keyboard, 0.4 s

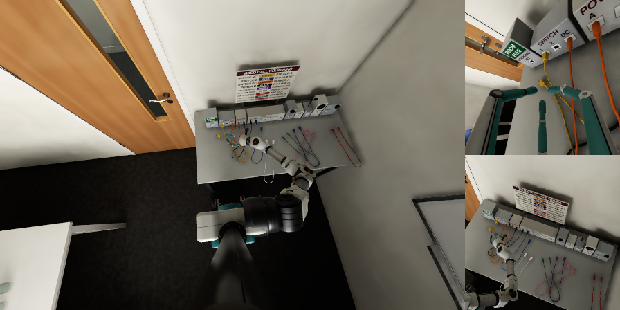R -40 1137 590, -73 53 44, 46 85 -27, 27, tips 0 -20 199, 17 10 199, -17 10 199. Base. Camera 1203, 0 93 36, 100 0 0

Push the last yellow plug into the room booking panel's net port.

> a50 f18 w28 k4 q3 l5 x1
